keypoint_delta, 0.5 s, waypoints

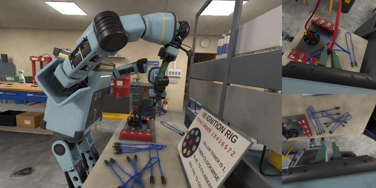R 89 12 632, -31 95 -1, 6 0 -100, 21. L 106 222 964, -12 82 56, 98 2 18, 13. Base. Camera 455, 1 16 99, 100 -5 0

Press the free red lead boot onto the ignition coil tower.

R500501500 L495549541480472530506473533
